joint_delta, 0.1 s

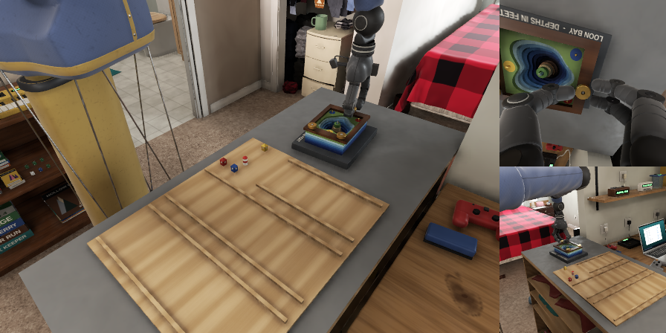R joints 91 -4 -108 63 -74 8 71, 852 194 938, 0 0 -100, 6 100 0, 24, tips 0 -24 158, 15 23 160, -15 23 160. Torso joints 804. Camera 953 -728 1438, -35 69 -63, 91 42 -4

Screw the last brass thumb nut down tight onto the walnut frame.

R520492454507537538270501i500500500m500500500 T505
